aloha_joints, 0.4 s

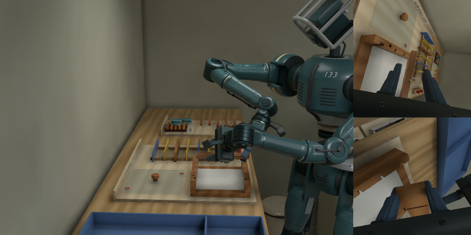R joints 98 24 -111 123 -138 74 -20, 451 -24 147, 65 14 -74, 51 64 57, 44. L joints 57 2 -32 57 -96 82 7, 569 -67 179, -8 -86 -50, -35 -45 82, 39. Torso joints 491. Base. Camera 1451 1065 702, -53 -80 -27, -83 55 -2
[0.998, 0.040, -0.555, 0.996, -1.682, 1.430, 0.130, 0.36, 1.717, 0.413, -1.944, 2.155, -2.400, 1.286, -0.356, 0.40, 0.491, 0.000, 0.000, 0.000]

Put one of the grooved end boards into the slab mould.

[0.927, 0.026, -0.587, 1.065, -1.712, 1.376, 0.154, 0.36, 1.716, 0.412, -1.945, 2.155, -2.402, 1.287, -0.355, 0.31, 0.491, 0.000, 0.000, 0.000]
